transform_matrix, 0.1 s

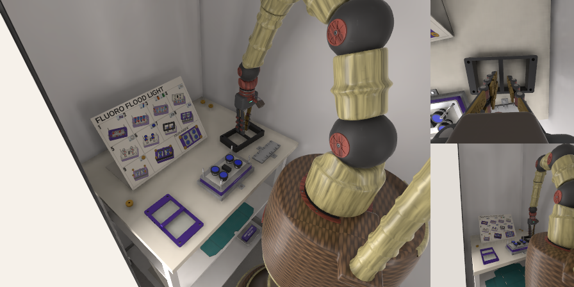R 400 -395 60, 0 0 -100, -45 -89 0, 24. Base. Camera 166 514 775, 29 -70 -66, -93 -38 0
matrix: 0.893 -0.450 -0.001 0.400 -0.450 -0.893 0.004 -0.395 -0.003 -0.003 -1.000 0.060; gripper: 0.024
base: 0.000 0.000 0.000

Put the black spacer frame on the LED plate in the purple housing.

matrix: 0.893 -0.450 -0.001 0.401 -0.450 -0.893 0.002 -0.395 -0.001 -0.002 -1.000 0.058
